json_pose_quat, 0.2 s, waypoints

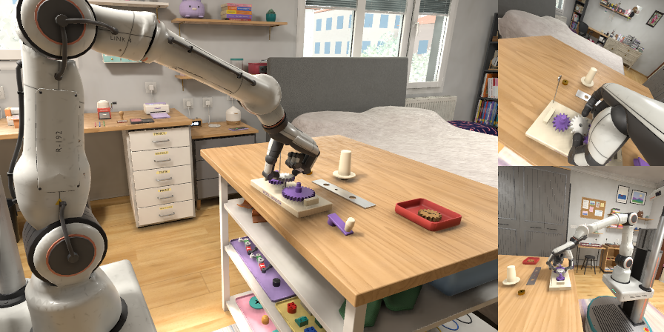R 620 133 54, -1 21 -98, 100 -1 -1, 27, tips 23 33 156, 24 99 157, 9 64 89, -15 61 79, -31 59 72. Base. Camera 89 -616 393, 46 83 -32, 88 -48 0
{"arm": {"position": [0.620, 0.133, 0.054], "rotation": [0.078, -0.708, -0.698, -0.073], "gripper": 0.027, "thumb": [0.023, 0.033, 0.156], "index": [0.024, 0.099, 0.157], "middle": [0.009, 0.064, 0.089], "ring": [-0.015, 0.061, 0.079], "little": [-0.031, 0.059, 0.072]}, "base": [0.000, 0.000, 0.000]}

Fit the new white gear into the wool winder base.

{"arm": {"position": [0.620, 0.132, 0.049], "gripper": 0.011, "thumb": [0.023, 0.042, 0.152], "index": [0.025, 0.090, 0.154], "little": [-0.030, 0.059, 0.073]}}
